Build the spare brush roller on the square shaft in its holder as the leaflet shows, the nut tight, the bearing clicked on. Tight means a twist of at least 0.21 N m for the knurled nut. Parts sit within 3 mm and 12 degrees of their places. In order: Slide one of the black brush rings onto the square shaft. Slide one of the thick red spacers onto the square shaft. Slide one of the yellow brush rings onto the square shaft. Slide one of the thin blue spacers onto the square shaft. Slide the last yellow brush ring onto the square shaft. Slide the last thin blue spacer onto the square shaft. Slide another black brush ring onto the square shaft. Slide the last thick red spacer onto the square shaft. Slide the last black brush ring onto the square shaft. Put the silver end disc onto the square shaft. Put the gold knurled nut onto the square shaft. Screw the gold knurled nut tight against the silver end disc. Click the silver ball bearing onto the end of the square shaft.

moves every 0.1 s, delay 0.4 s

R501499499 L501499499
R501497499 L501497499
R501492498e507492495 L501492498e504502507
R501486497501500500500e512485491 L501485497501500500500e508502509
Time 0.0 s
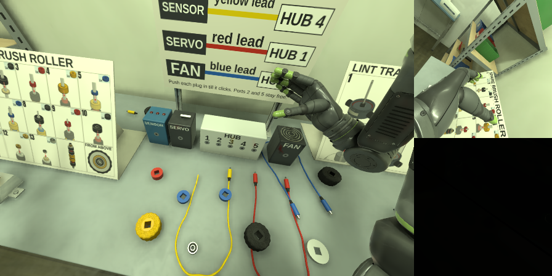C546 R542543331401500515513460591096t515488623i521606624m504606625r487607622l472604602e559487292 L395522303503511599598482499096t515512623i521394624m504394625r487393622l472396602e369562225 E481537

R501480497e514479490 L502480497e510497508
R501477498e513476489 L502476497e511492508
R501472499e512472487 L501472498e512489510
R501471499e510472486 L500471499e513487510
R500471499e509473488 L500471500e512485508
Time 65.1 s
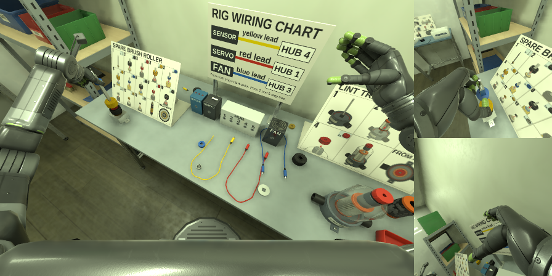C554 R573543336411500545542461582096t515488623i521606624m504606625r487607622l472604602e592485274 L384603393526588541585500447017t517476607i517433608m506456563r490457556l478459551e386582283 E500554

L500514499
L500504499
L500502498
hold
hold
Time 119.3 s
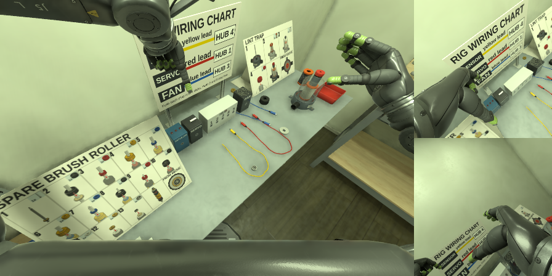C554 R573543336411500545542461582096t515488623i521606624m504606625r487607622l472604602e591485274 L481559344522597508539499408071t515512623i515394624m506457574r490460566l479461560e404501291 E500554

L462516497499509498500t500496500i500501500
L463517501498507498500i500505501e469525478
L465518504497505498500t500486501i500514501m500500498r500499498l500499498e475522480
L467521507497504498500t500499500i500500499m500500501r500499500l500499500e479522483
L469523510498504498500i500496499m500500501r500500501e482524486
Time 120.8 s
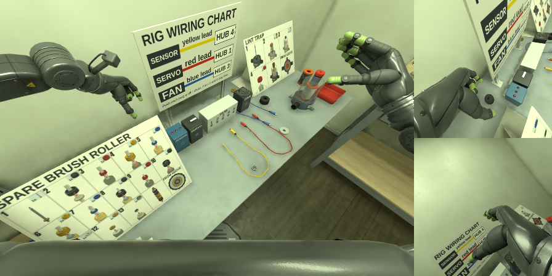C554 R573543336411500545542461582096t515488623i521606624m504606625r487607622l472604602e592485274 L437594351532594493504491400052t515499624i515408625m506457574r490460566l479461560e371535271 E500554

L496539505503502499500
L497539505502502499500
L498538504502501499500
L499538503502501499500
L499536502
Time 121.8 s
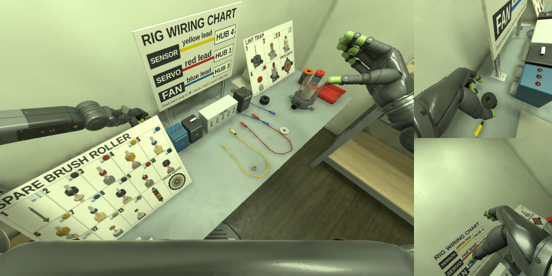C554 R573543336411500545542461582096t515488623i521606624m504606625r487607622l472604602e592485274 L433634358536593497494499400052t515499624i515408625m506457574r490460566l479461560e374551280 E500554

L500499499
hold
hold
L500504499
L500509499
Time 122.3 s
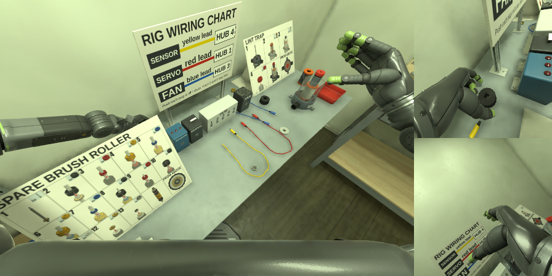C554 R573543336411500545542460582096t515488623i521606624m504606625r487607622l472604602e592485274 L433640358536593498494500400052t515499624i515408625m506457574r490460566l479461560e375554281 E500554

L500512499
L500511500
L500509499
L501507499
hold
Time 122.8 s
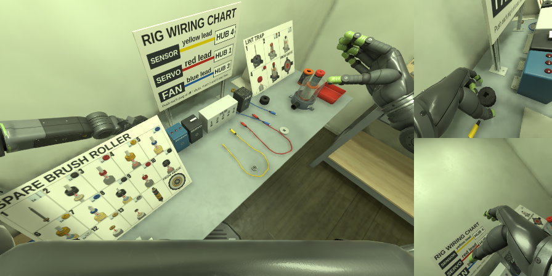C554 R573543336411500545542460582096t515488623i521606624m504606625r487607622l472604602e592485274 L433643358536593498494500400052t515499624i515408625m506457574r490460566l479461560e375556281 E500554

hold
hold
L500499499t500498500i500503500
Lt500495500i500506500
hold
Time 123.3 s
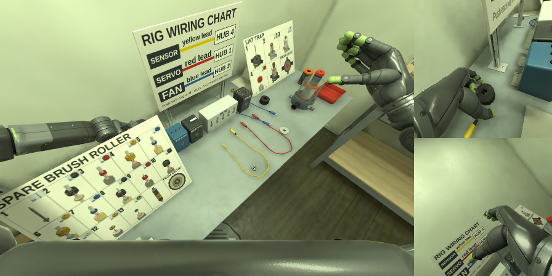C554 R573543336411500545542461582096t515488623i521606624m504606625r487607622l472604602e592485274 L433647358536593498494500400052t515499624i515408625m506457574r490460566l479461560e376558282 E500554

Lt500496500i500506500
Lt500496500i500506500
Lt500496500i500505500
Lt500496500i500505500
Lt500496500i500505500
Lt500496500i500505500
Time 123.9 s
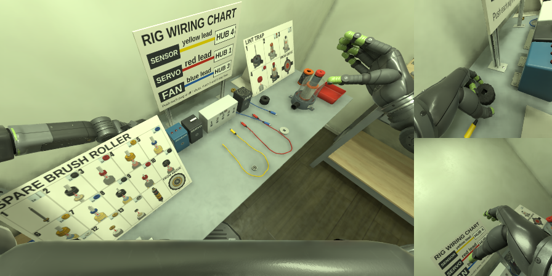C554 R573543336411500545542461582096t515488623i521606624m504606625r487607622l472604602e592485274 L433647358536593498494500400042t515493624i515416625m506457574r490460566l479461560e376558282 E500554

Lt500496500i500505500
Lt500496500i500505500
Lt500499500i500501500
Lt500495500i500505500m500500499r500500499l500500499
Lt501491499i501509499m500500497r500500497l500500498
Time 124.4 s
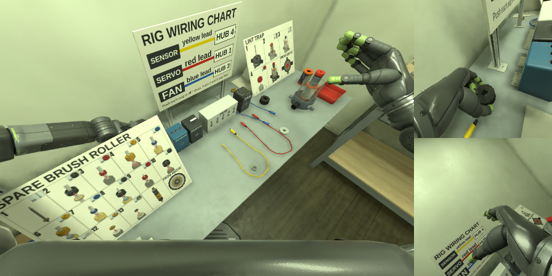C554 R573543336411500545542461582096t515488623i521606624m504606625r487607622l472604602e592485274 L433647358536593498494500400033t515488625i515423625m506457574r490460566l479461559e376558282 E500554

L500498499t501489499i501511498l501500497
L500495499m500500497r500500497
L500490499t500487499i501513498m500500497r500500497l501499497
L500483500m500500497r500500497e499486501
L500479500m500500497r500500497l500500498
L501477499t501487498m500500497r500500497l500500498
L500479498
L500486499m500500497r500499497l500499498
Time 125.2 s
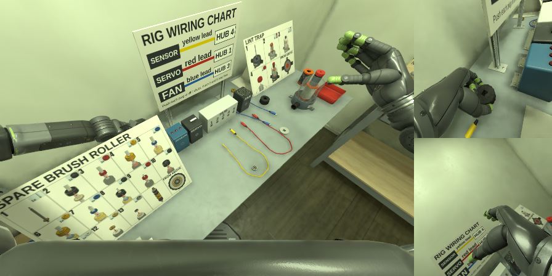C554 R573543336411500545542461582096t515488623i521606624m504606625r487607622l472604602e592485274 L433644357536593498494500400031t515487625i515425625m506457570r490460562l480461556e376556281 E500554

L500494499
hold
Lm500499498r499499499l500499499
L501497500
L501487499
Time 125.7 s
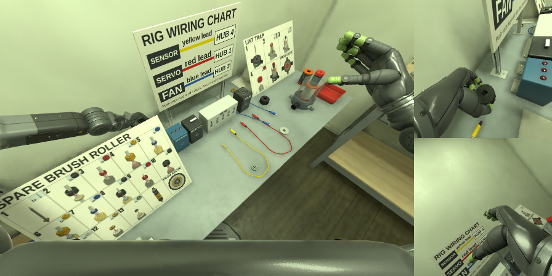C554 R573543336411500545542460582096t515488623i521606624m504606625r487607622l472604602e592485274 L433636358536593498495500400031t515486624i515425625m506456566r491460558l479460553e374550280 E500554

L500475499499499500500m500499499r500499499l500499499
L499463498498498500500e492489488
L500456497497496501500
L501453496496494501500
L501452496495492501500
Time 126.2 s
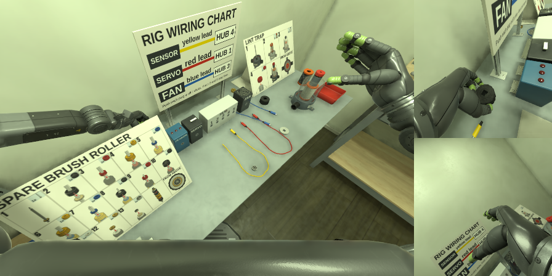C554 R573543336411500545542461582096t515488623i521606624m504606625r487607622l472604602e592485274 L433631357536593498495500400031t515486624i515425625m506455563r490459557l478459551e374548279 E500554

L502453495494490501500
L503453494493489501500
L505454493493487501500e502480499
L506454491494486502500e504478501
L509454489495486502500
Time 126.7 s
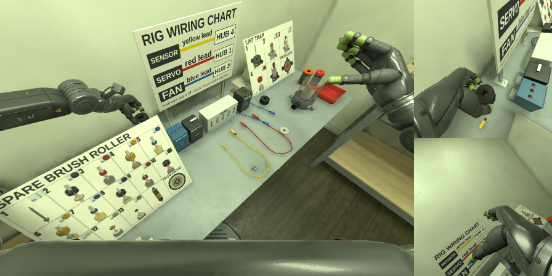C554 R573543336411500545542460582096t515488623i521606624m504606625r487607622l472604602e592485274 L433608356535593495507492401032t515486624i515425625m506455563r490458556l478458551e371541273 E500554

L513455487496486503500
L517458485498486503500
L521459484501487504500
L525462485503488504500
L529464486504489505500e520469514
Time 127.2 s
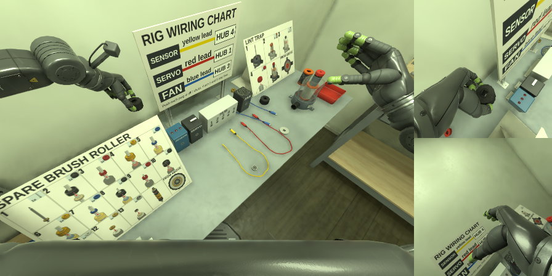C554 R573543336411500545542460582096t515488623i521606624m504606625r487607622l472604602e592485274 L436586351534594495531484406032t515486624i515425625m506455563r490458556l478458551e372531273 E500554

L533467488505490505500e527466518
L536470491505490505500
L540473494506489504500
L541476496506488504500
L537481497505489503500
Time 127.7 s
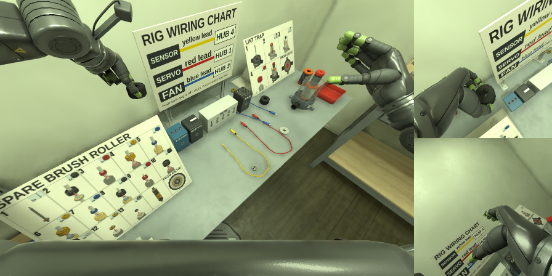C554 R573543336411500545542460582096t515488623i521606624m504606625r487607622l472604602e592485274 L449567344527596507551492414032t515486624i515425625m506455563r490458556l478458551e381517279 E500554

L531484498505490502500
L518491498t500488499i502513498r500499500
hold
hold
hold
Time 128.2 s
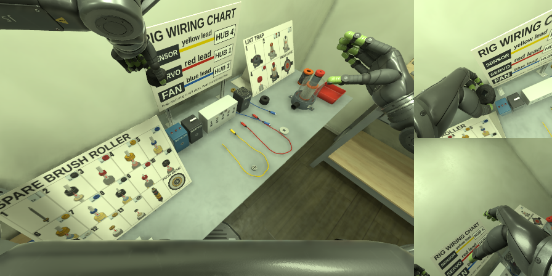C554 R573543336411500545542461582096t515488623i521606624m504606625r487607622l472604602e591485274 L467556343518596520567503426032t515486624i515425625m506455563r490458556l478458551e400503290 E500554

hold
hold
L499499500
hold
hold
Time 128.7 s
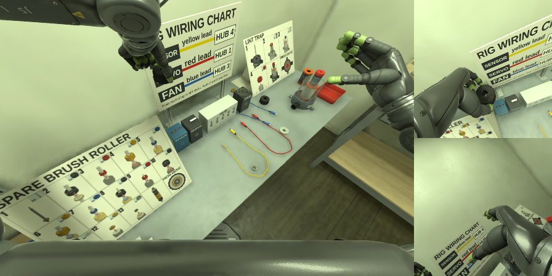C554 R573543336411500545542460582096t515488623i521606624m504606625r487607622l472604602e592485274 L469555343518596522568504427032t515487624i515425626m506455563r490457556l478458551e403503291 E500554

hold
B499499502
B497497509
B494494519
B490490530
B486486540
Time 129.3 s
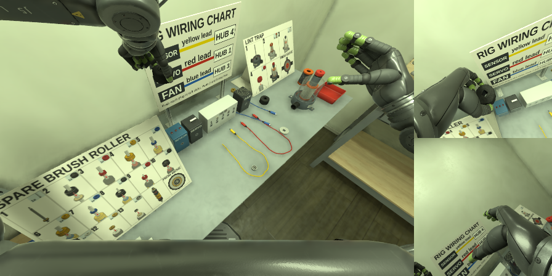C554 R573543336411500545542461582096t515488623i521606624m504606625r487607622l472604602e592485274 L469555343518596521568504427032t515487624i515425626m506455563r490457556l478458551e403503291 E500554

B483482550
B481479559
Lt502487499 B479477566
L501499500 B476475573
B475473577
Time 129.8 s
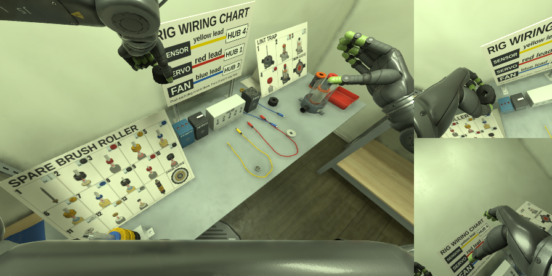C554 R573543336411500545542461582096t515488623i521606624m504606625r487607622l472604602e592485273 L469555343518596521568504426032t515487624i515425626m506455563r490457556l478458551e403503290 E500554

B474471581
B473470584
B473470585
B473470584
B474470583
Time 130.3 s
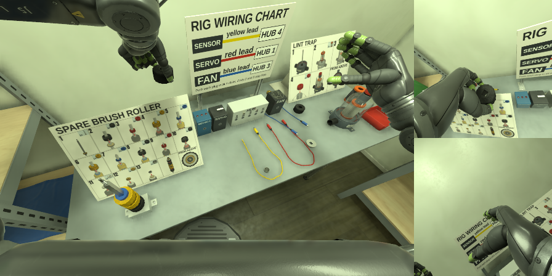C554 R573543337411500545542460582096t515488623i521606624m504606625r487607622l472604602e592485274 L469555343518596521568504427032t516486625i515425626m506455563r490457556l478458551e403503291 E500554

B474471581
B476473576
B477476570
B479478564
B482481556
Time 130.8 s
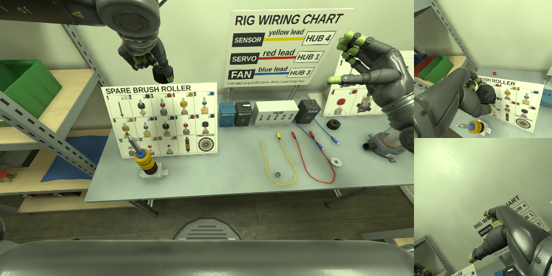C554 R573543337411500545542460582096t515488623i521606624m504606625r487607622l472604602e592485274 L469555343518596522568504426032t516486625i515425626m506455563r490457556l478458551e403503291 E500554

B485484547
B487487538
B490490528
B494494517
hold
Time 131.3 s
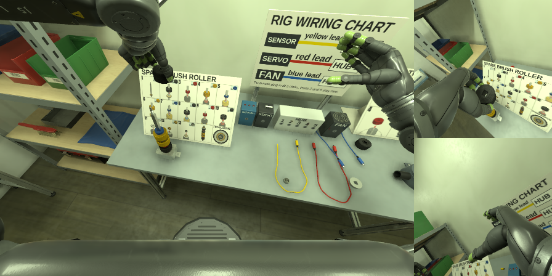C554 R573543337411500545542460582096t515488623i521606624m504606625r487607622l472604602e591485274 L469555343518596522568504427032t516486625i515425626m506455563r490457556l478458551e402503291 E500554

hold
hold
hold
hold
hold
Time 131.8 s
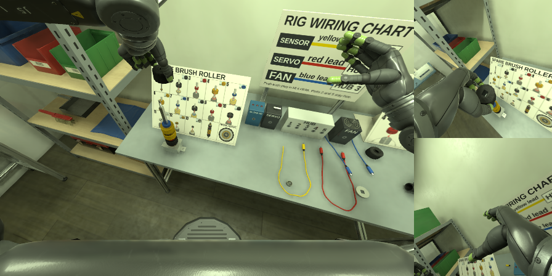C554 R573543337411500545542460582096t515488623i521606624m504606625r487607622l472604602e591485274 L469555343518596522568504426032t516486625i515425626m506455563r490457556l478458551e402503291 E500554

L491496499501502499500
L481497501501504497500
L477512504501505495500
L479529506501505495500
L485538507501504496500
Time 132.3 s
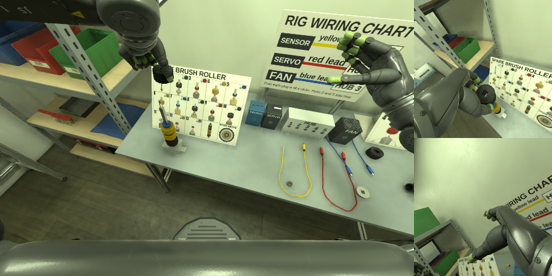C554 R573543336411500545542461582096t515488623i521606624m504606625r487607622l472604602e591485274 L468555343518596522567504426032t516487625i515425626m506455563r490457556l478458551e401503290 E500554

L491537505501503497500
L496531502501502497500
L498523500e495510501
L499512499
hold
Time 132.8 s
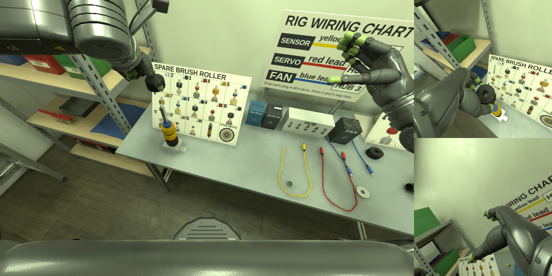C554 R573543336411500545542461582096t515488623i521606624m504606625r487607622l472604602e592485274 L460568346527594521561501421032t516486625i515425626m506455563r490457556l478458551e390514288 E500554

hold
hold
L499505500
L499512501
L499517500500501500500
L499518499
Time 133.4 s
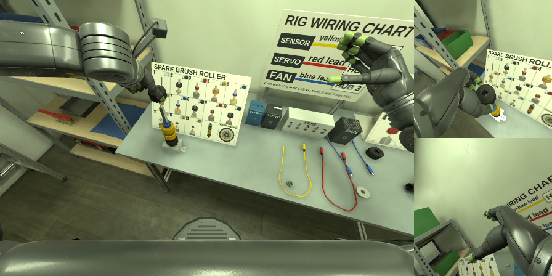C554 R573543336411500545542461582096t515488623i521606624m504606625r487607622l472604602e592485274 L460574347528593522561500420032t516486625i515425626m506455563r490457556l478458551e388517288 E500554

L499517499
L500515499
L500514499
L500518499
L500525499
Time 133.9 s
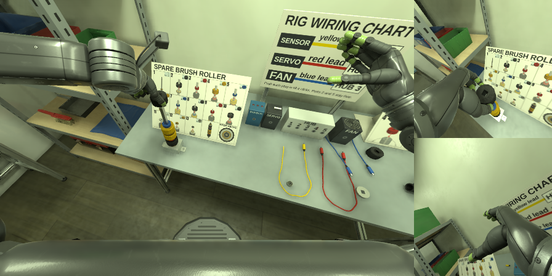C554 R573543336411500545542461582096t515488623i521606624m504606625r487607622l472604602e592485274 L459581347528593522560500420032t516486625i515425626m506455563r490457556l478458551e388521290 E500554

L499533499
L499535499t500487499e504516509
L499532499e503515508
L500522499e503510506
L500513499
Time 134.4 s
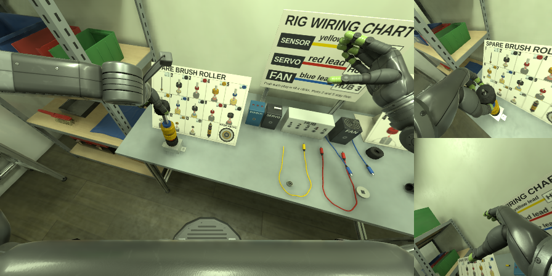C554 R573543336411500545542461582096t515488623i521606624m504606625r487607622l472604602e591485274 L459592347528593521560500420032t516487625i515425626m506455563r490457556l478458551e389527294 E500554

L500505499
hold
hold
hold
L499500499t500490499i500509499
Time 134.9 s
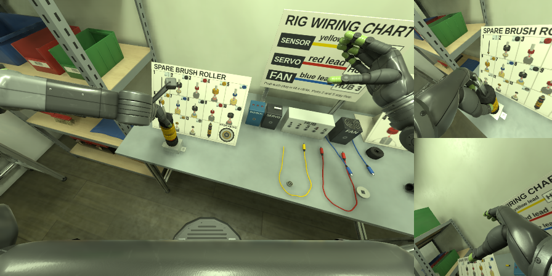C554 R573543336411500545542461582096t515488623i521606624m504606625r487607622l472604602e591485273 L459604347528593522560500420032t515487625i515425626m506455563r490457556l478458551e390532296 E500554

Lt500497500i500503500
L498499499t500501500i500499500
L497499497t500502500
L490497492t500502500i500498500
L483493487t500502500i500498500
L477487483t500505500i500493500m500501502r500501501l500501501
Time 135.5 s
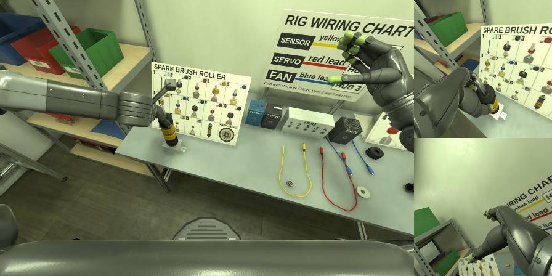C554 R573543336411500545542461582096t515488623i521606624m504606625r487607622l472604602e591485274 L459604347528593522560500420033t515487625i515424626m506455563r490457556l478458551e390532296 E500554

L477481481500499500500t500500499i500497500m500501505r500501504
L484470483500497500500t500497500m500500506l501502505
L496461488499494500500m500500506r500501507l500501503
L510455493498488501500t500497500m500500506l501501506e516469507
L521454496497483501500m500501505r500501505l500501504e533462520
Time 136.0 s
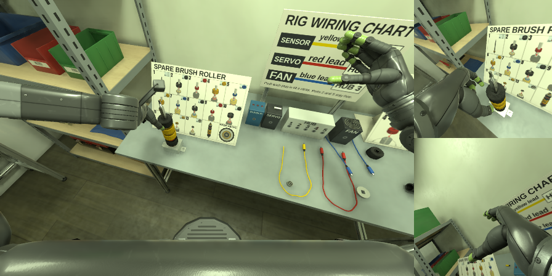C554 R573543336411500545542461582096t515488623i521606624m504606625r487607622l472604602e592485273 L451600340528593522560500420040t515492625i515418626m506456565r490458557l478459551e381531287 E500554

L527457499497481501500l501501504e542462524
L529462499497482501500l500500502
L527468499498484501500m500500501
L523475499498487501500
L514486499
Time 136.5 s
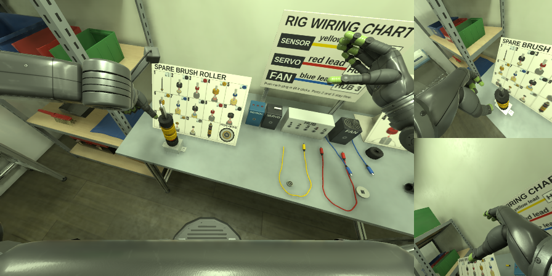C554 R573543336411500545542460582096t515488623i521606624m504606625r487607622l472604602e592485274 L455579337523594525576498435034t515487624i515419626m506456573r490460565l479461558e390517290 E500554

L505494499
hold
hold
hold
hold
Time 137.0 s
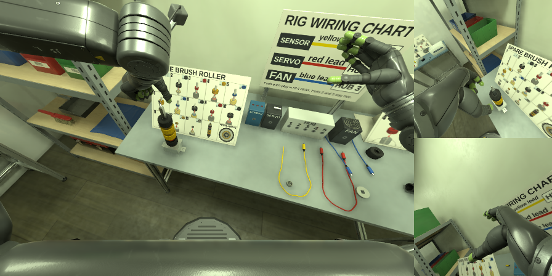C554 R573543336411500545542461582096t515488623i521606624m504606625r487607622l472604602e591485274 L465569337517595526587498450034t515487624i515419626m506456574r490460566l479461559e403508296 E500554

B501501498
B503503491
B507506481
B511509470
B516512460
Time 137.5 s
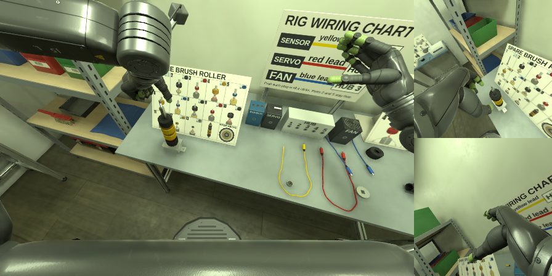C554 R573543336411500545542461582096t515488623i521606624m504606625r487607622l472604602e591485274 L465569337517595526586498450034t515487624i515419626m506456574r490460566l479461559e403508296 E500554

B519515450
B522518442
B525520434
B528521428
B530522423
